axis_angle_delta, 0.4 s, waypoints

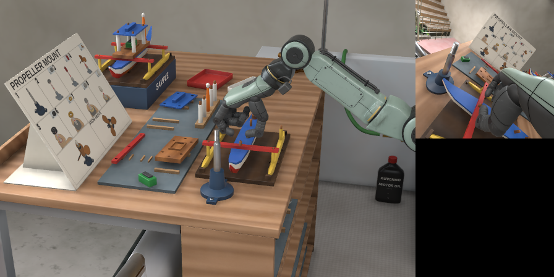R 555 70 87, 4 1 -100, 98 19 4, 13, tips 22 34 128, 23 79 131, 8 52 90, -13 49 79. Base. Camera -31 1499 804, 39 -82 -42, -91 -42 -1

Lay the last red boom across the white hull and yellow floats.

position: 4.1 0.4 2.1; rotation: 0.93 0.15 -0.33 1.6; gripper: 2.2; thumb: 0.0 -0.6 0.0; index: -0.1 0.6 0.0; middle: 0.0 0.0 0.0; ring: 0.0 0.0 0.0
base: 0.0 0.0 0.0
